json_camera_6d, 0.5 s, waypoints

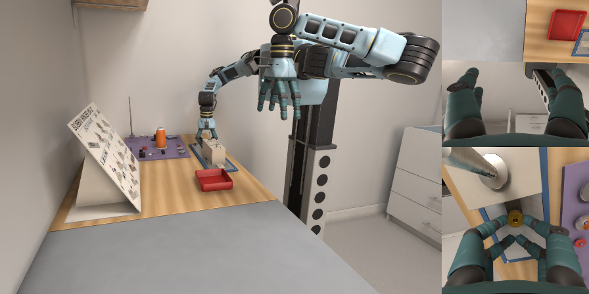R -70 -12 1318, -2 96 29, -100 0 -8, 20, tips 18 -18 131, 19 19 131, -19 8 129, -19 -8 129. L 151 -98 728, -2 96 29, -31 -28 91, 112, tips 19 66 131, 19 -66 131, -19 -66 131, -19 66 131. Base. Camera 406, 2 -96 -29
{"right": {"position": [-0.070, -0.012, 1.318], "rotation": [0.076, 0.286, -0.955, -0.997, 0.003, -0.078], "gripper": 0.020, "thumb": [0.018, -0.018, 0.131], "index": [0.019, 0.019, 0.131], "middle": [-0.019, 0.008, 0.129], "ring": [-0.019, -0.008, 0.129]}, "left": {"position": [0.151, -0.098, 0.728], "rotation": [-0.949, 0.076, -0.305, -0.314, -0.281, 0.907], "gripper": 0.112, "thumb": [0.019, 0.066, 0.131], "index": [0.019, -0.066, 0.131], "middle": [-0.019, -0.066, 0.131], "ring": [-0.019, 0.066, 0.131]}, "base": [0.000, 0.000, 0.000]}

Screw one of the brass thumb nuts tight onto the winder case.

{"right": {"position": [-0.073, -0.012, 1.317], "rotation": [0.288, 0.280, -0.916, -0.957, 0.067, -0.281], "gripper": 0.026, "thumb": [0.018, -0.022, 0.131], "index": [0.019, 0.022, 0.131], "middle": [-0.019, 0.011, 0.128], "ring": [-0.019, -0.012, 0.129]}, "left": {"position": [0.150, -0.098, 0.728], "rotation": [-0.949, 0.075, -0.305, -0.314, -0.280, 0.907], "gripper": 0.112, "thumb": [0.019, 0.066, 0.131], "index": [0.019, -0.066, 0.131], "middle": [-0.019, -0.066, 0.131], "ring": [-0.019, 0.066, 0.131]}, "base": [0.000, 0.000, 0.000]}
